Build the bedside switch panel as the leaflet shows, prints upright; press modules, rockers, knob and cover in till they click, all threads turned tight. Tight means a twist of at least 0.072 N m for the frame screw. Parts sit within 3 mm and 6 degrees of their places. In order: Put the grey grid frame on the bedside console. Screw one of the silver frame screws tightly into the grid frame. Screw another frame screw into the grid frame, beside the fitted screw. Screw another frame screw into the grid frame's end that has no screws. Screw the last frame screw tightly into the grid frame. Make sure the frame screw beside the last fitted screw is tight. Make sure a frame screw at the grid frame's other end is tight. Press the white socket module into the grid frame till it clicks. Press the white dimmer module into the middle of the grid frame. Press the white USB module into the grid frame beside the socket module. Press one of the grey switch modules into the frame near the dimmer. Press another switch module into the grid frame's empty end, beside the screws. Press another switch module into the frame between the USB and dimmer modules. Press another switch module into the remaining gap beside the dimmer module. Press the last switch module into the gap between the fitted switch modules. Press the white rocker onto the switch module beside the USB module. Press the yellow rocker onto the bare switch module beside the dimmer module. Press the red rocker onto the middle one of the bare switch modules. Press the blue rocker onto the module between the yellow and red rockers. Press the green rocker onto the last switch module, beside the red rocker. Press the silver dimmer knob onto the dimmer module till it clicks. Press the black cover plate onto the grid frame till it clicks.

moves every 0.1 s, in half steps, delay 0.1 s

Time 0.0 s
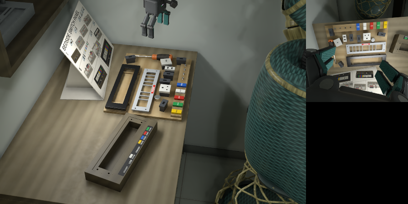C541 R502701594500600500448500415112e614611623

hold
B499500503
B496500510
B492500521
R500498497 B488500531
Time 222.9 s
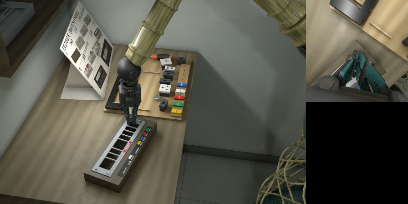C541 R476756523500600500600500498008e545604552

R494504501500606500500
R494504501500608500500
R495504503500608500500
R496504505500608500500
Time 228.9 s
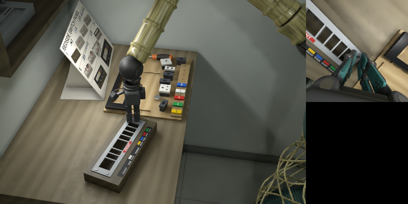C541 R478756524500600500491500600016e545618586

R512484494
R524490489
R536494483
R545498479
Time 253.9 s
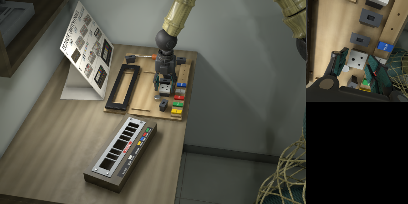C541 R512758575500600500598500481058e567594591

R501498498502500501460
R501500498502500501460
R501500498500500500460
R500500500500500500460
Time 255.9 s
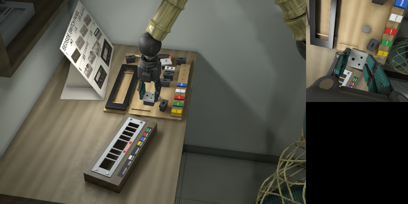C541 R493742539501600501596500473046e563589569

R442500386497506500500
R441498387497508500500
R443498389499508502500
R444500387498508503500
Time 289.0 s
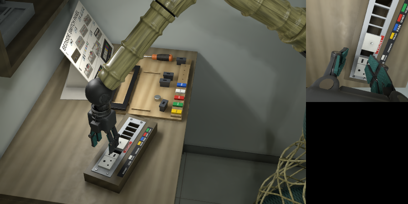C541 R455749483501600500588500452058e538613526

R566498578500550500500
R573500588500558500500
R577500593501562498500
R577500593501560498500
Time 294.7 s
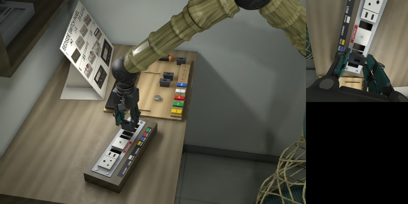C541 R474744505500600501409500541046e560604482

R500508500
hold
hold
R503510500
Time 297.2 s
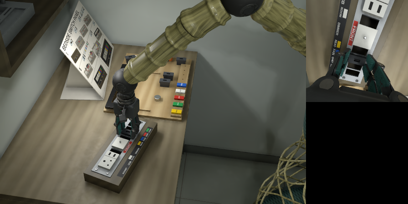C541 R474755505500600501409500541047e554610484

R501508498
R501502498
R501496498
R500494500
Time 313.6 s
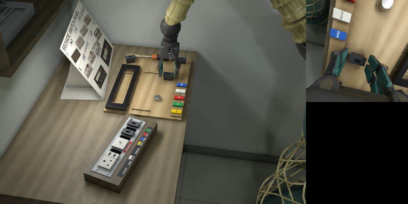C541 R518758600500600500402500519058e557593564

R501498498500500500460
R500500500500500500490
R500496500500500500490
R501486498500500500490
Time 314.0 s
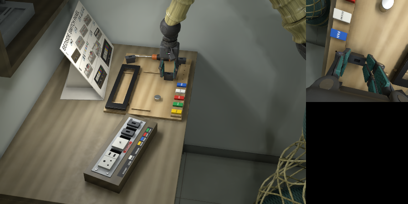C541 R518758600501600500402501519046e557593563

R501472498
R501458498e526472490
R497446490500494500500e532466482
R490438477500482500500e533464468
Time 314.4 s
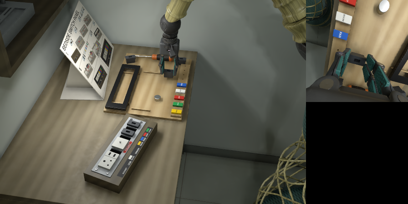C541 R517751600501600500402500518046e562587561

R480450454500468500500
R470474431500454500500
R461492413500440500500
R455500399500428500500
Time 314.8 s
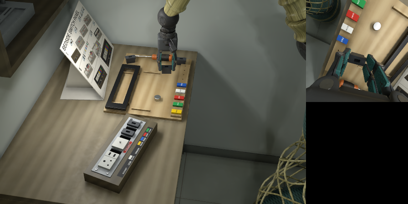C541 R512743588500600501401500489046e566583553

R451500390500422500500
R451498388499422502500
R449498386499422502500
R450500389499424502500
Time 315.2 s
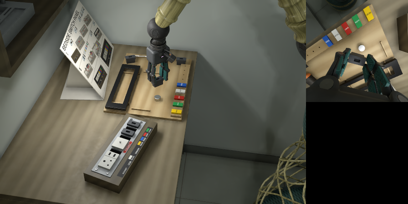C541 R501743564500600501423501436046e564584547

R449498386497422500500
R451498388497422500500
R451500390500422500500
R451500388499422502500
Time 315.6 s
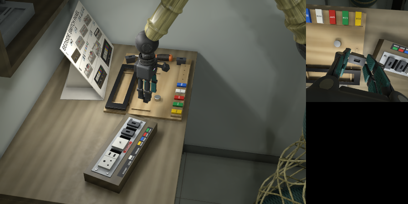C541 R490743540500600501473501404046e559587542

R451500388499422502500
R450498389499422502500
R450498389497422500500e463538499
R450500389497422500500e460542499
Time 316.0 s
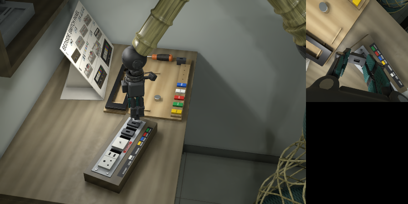C541 R480743518500600501526501403046e554592540

R452500393499424502500e459546493
R455500396499428502500e460548489
R461498408500436500500e464544487
R469500430500450500500
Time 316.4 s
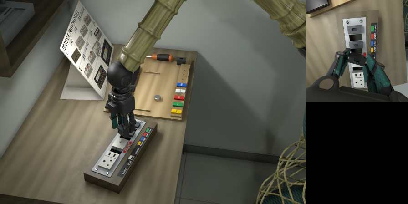C541 R469743494500600500575500434046e545602538

R479500453499466502500
R488500473497480500500
R496506486
R498516493499498502500
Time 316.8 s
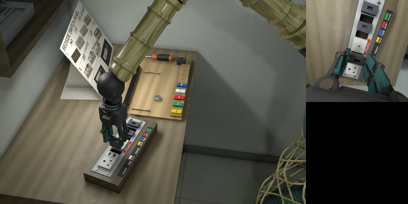C541 R464743483500600500591500458046e540608536

R500520497
R501516498
R502508501
hold
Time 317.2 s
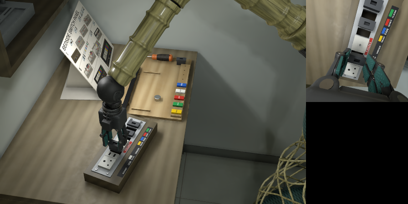C541 R463747482500600500591500459046e539610534

hold
hold
R500508500
R499516502
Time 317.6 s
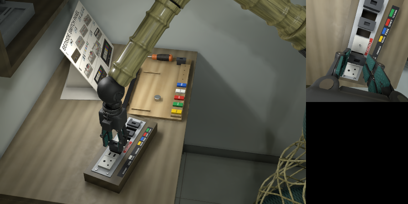C541 R463748482500600500591500458046e539611534

R499514502
R500508500
R500504500
R500504500
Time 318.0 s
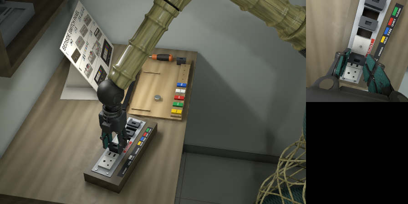C541 R463750483500600500591500458046e538612534

R500508500
R503510500
hold
R500508500
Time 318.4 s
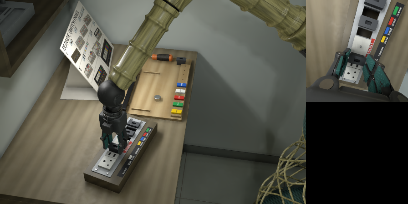C541 R463751482500600500591500458046e538612534

hold
hold
R502504501
R502506501
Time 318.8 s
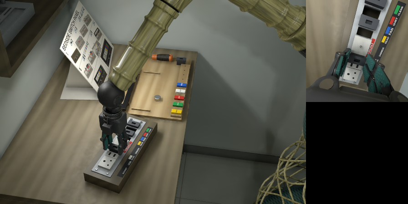C541 R463752482500600500591500458046e537613534

R502510501
R500512500
R500512500
R500508500
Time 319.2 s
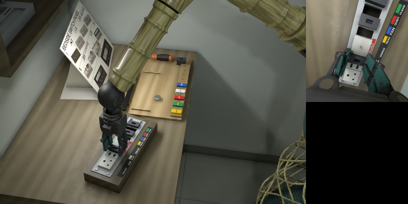C541 R463753482500600500591500458046e537614533

R502504501
hold
hold
R502504501501500498512
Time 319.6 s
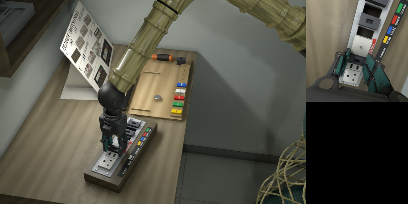C541 R463753482499600499591500458046e537614533

hold
R500500500500500500500
hold
R501492498
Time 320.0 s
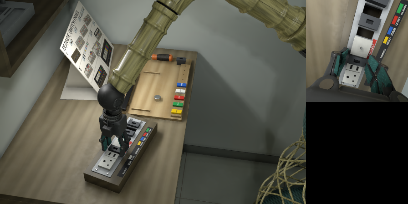C541 R463754483500600500591500458058e536614533

R501484498501500498500
R493482502
R478488508
R467496512
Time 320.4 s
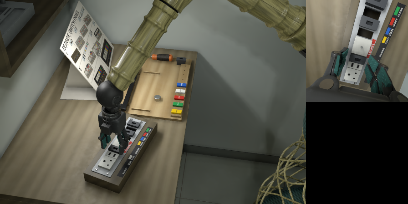C541 R461751484501600500591500458058e537614534

R463502514
R471512511
R486522504
R496526502
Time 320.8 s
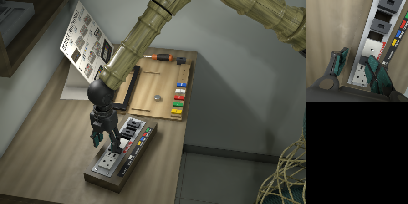C541 R455753486501600500591499458059e534618535

R499528502
R499530502
R499526502
R499528502
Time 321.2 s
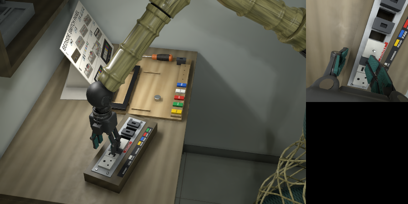C541 R455754486502600500591498459059e533620535

hold
hold
R499510502
R499492502
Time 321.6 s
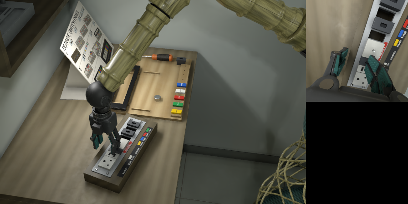C541 R455754486503600499591497459059e533620536

R499476502
R500464503502502504500
R503470515500508503500
R506486535502516501500
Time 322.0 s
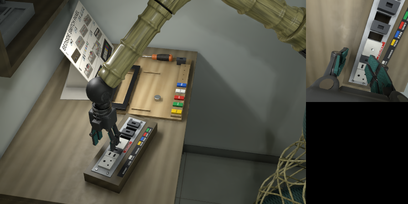C541 R455749486501600500590499457058e535617536

R506494561500528500500
R508496580500538500500e513478541
R512498598500546500500
R513500610500552500500
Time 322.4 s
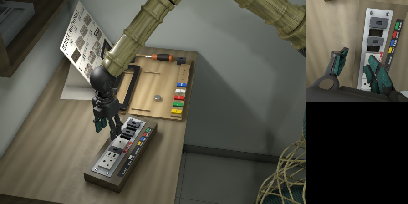C541 R457748501501600500578499437058e538612542

R514500615500554500500
R514498615500554500500
R514498615500556500500
R514500615501554498500
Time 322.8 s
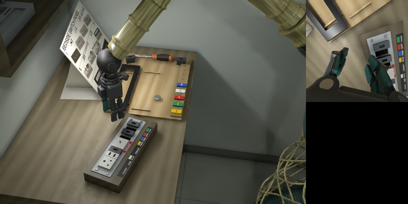C541 R460748526500600499546499411058e542607552

R512500617501554498500
R514500615503554500500
R513500612503554500500
R513500612501554498500
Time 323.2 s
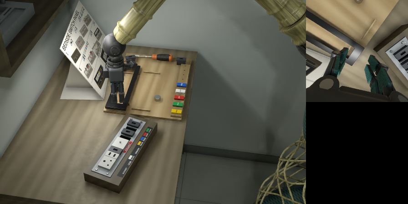C541 R463748552500600499505499400058e546604560

R512500614500554500500
R514498615502554501500e513500538
R515500616503554500500e510502539
R514500615501554498500e505506532
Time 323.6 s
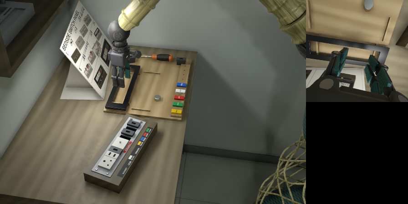C541 R466748578500600499464499407058e549603568

R512498614500554500500
R512498614500554500500
R514498615503554500500
R514500615503554500500
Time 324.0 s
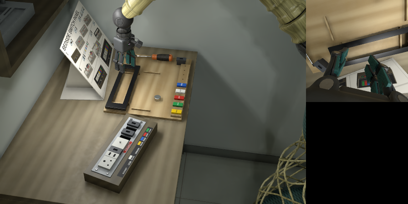C541 R469748607500600499426500433058e550605578

R513500610500552500500
R512500604500550500500
R512500585503540500500
R508500565503532500500
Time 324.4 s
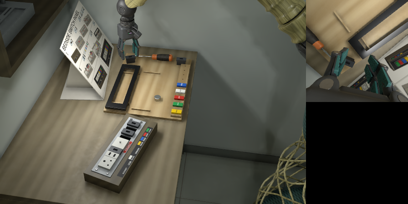C541 R472749629500600499406500465058e550610584

R505508539502520501500
R504518521500510500500
R501518508
R502512501
